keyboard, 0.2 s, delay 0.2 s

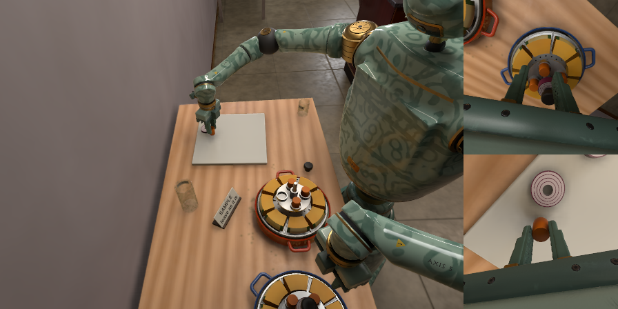R -142 809 874, 0 100 0, 50 0 86, 24. L 172 640 213, 0 100 0, 32 0 -95, 36. Base. Camera 867, -5 75 67, 100 7 0

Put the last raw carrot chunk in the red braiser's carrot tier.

R> d21 r16 s33 x3
